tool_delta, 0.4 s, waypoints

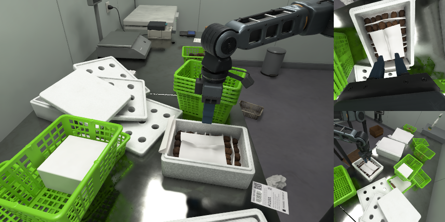R 127 383 517, -1 100 -1, -18 -1 -98, 31. Camera 1369, 1 58 81, 100 -1 0

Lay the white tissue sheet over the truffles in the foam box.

done
